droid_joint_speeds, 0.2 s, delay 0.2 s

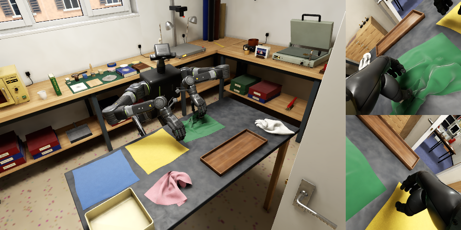R joints 102 56 -77 110 71 -76 43, 545 -223 70, 0 0 -100, 98 20 0, 36, tips 15 22 124, 21 71 125, 4 74 125, -13 73 121, -27 75 109. L joints 113 23 -87 121 67 -95 95, 442 11 69, 0 0 -100, -100 3 0, 46, tips 15 -16 124, 21 -77 126, 4 -78 125, -13 -78 122, -28 -80 109. Torso joints 176. Base. Camera 1325 -757 823, -71 46 -54, 58 81 -8

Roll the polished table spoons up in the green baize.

[0.01, -0.18, -0.02, 0.01, -0.14, -0.15, 0.34, 0.62, 0.000, 0.000, 0.000, 0.000, 0.000, 0.000, 0.000, -0.013, 0.003, 0.000, 0.000, 0.000, 0.000, 0.000, 0.000, -0.03, 0.16, 0.00, -0.22, -0.05, 0.12, -0.30, 0.51, 0.000, 0.000, 0.000, 0.000, 0.000, 0.000, 0.000, 0.000, 0.000, 0.000, 0.000, 0.000, 0.000, 0.000, 0.000, 0.000, 0.000, 0.000, 0.00]
